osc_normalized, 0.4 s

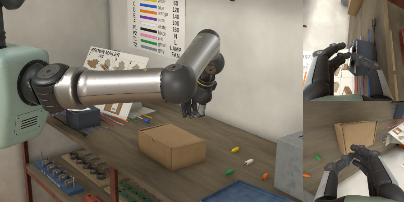R 536 -371 1058, 24 47 -85, 26 81 52, 0, tips 0 -7 144, 23 2 146, 0 7 147, -23 3 146. L 552 295 941, 52 -83 -21, -26 8 -96, 0, tips 0 2 140, 23 -28 147, 0 -12 143, -23 -28 146. Base. Camera -782 -1252 1591, 75 60 -30, 62 -78 -1

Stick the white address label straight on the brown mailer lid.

[0.000, 0.000, 0.000, 0.000, 0.000, 0.000, 1.00, 0.000, 0.000, 0.000, 0.000, 0.000, 0.000, 0.000, 0.000, 0.000, 0.000, 0.000, 0.000, -0.037, 0.013, 0.149, -0.013, -0.059, 0.003, 1.00, 0.000, 0.000, 0.000, 0.000, 0.000, 0.000, 0.000, 0.000, 0.000, 0.000, 0.000, 0.000, 0.000, 0.000, 0.000]
